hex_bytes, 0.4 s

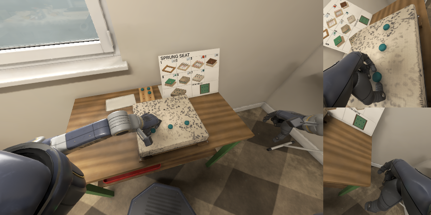R 464 446 254, -1 100 0, 13 0 99, 54, tips 15 0 124, 15 94 125, 6 44 75, -10 41 66, -21 39 59. L -43 532 291, 3 100 4, -68 5 -73, 17, tips 17 -24 107, 17 -69 108, 7 -44 66, -10 -40 59, -22 -40 54. Base. Head 11 50. Camera 611, 0 77 64, 100 0 0

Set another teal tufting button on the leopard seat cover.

8008008008008008006F1800800800800800800800800800800800800800800800742754698800800800D0480080080080481C80380080384180080182E7FE7FF823800800800800800
